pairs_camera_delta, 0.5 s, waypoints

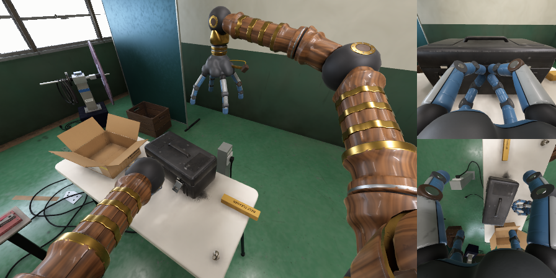R 39 -179 768, 0 78 62, -97 15 -19, 195, tips 0 -110 179, 109 0 179, 0 109 179, -109 0 179. L -257 176 927, 63 -50 59, 54 -27 -80, 15, tips 0 19 175, 15 0 174, 0 -16 174, -16 0 174. Camera 846, 0 -78 -62

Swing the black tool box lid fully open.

R: position x=+0 y=+0 z=+0 rotation rx=+0.1 ry=+0.0 rz=+0.0 | L: position x=+18 y=-15 z=+17 grip=+15 thumb thumb_x=+0 thumb_y=+6 thumb_z=+3 index index_x=+10 index_y=+0 index_z=+5 middle middle_x=+0 middle_y=-9 middle_z=+4 ring ring_x=-9 ring_y=+0 ring_z=+4
